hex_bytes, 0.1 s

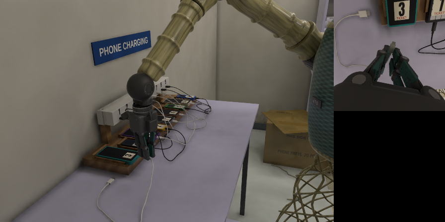R -94 453 788, -1 100 0, 71 1 70, 11. Base. Camera 1356, -2 36 93, 100 5 0

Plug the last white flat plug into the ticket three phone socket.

84587589081180E6A6FFF800800800
